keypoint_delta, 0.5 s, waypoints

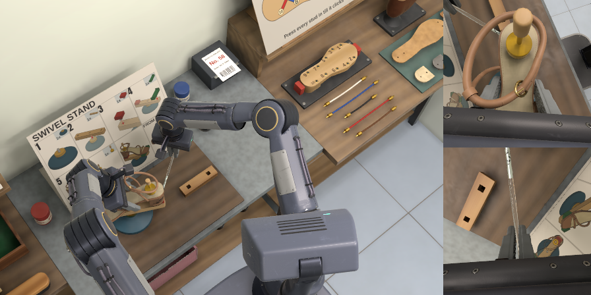R -75 1687 896, 1 100 0, -97 1 24, 4. L -182 1664 735, 49 87 12, 23 0 -97, 51. Base. Camera 2590, 4 88 48, 100 -4 0

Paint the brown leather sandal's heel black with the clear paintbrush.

R485489546543483446562494459 L501501500496500517505500482 B500500500
